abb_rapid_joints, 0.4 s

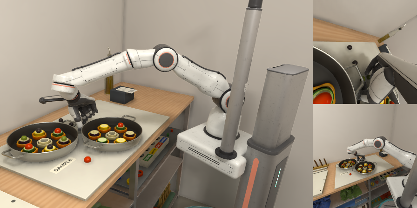R joints -56 55 57 -69 108 65, 526 461 20, -18 -21 -96, 75 -67 0, 14, tips 25 42 155, 25 92 157, 9 62 105, -14 57 93, -30 56 84. Torso joints 530. Base. Camera -501 1053 599, 65 -68 -35, -70 -71 8
MoveAbsJ [-55.8,55.3,57.3,-69.2,107.7,65.4], vmax, fine, tool0;
g_MoveTo 13.6;
Set_thumb [24.5,41.6,154.6];
Set_index [24.5,91.5,156.8];
Set_middle [9.2,61.6,105.2];
Set_ring [-13.8,57.3,93.5];
Set_little [-30.3,55.6,84.4];
Set_torso [530.2];
Set_base [0.0,0.0,0.0];

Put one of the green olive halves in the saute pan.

MoveAbsJ [-55.8,55.6,57.7,-68.7,106.6,66.5], vmax, fine, tool0;
g_MoveTo 5.5;
Set_thumb [24.5,46.6,154.6];
Set_index [25.8,84.2,156.9];
Set_middle [9.2,61.9,104.8];
Set_little [-30.0,55.6,84.6];
Set_base [-0.2,0.0,0.0];
